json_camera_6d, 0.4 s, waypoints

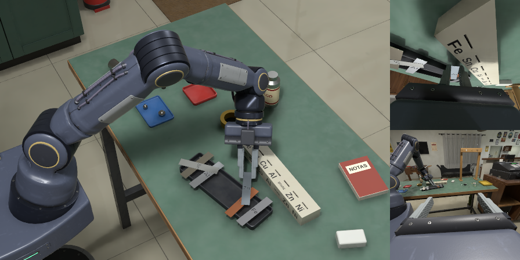R -401 344 1045, 94 -23 25, 34 63 -70, 110. L 127 104 1499, -1 98 18, 99 4 -14, 19. Camera 2049, -4 -68 -73
{"right": {"position": [-0.401, 0.344, 1.045], "rotation": [0.002, -0.742, -0.671, 0.341, 0.631, -0.697], "gripper": 0.110}, "left": {"position": [0.127, 0.104, 1.499], "rotation": [0.143, -0.178, 0.974, 0.990, 0.037, -0.138], "gripper": 0.019}}

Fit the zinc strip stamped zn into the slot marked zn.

{"right": {"position": [-0.401, 0.344, 1.045], "rotation": [0.001, -0.742, -0.670, 0.340, 0.630, -0.698], "gripper": 0.110}, "left": {"position": [0.146, 0.067, 1.436], "rotation": [0.367, -0.487, 0.793, 0.924, 0.094, -0.371], "gripper": 0.000}}
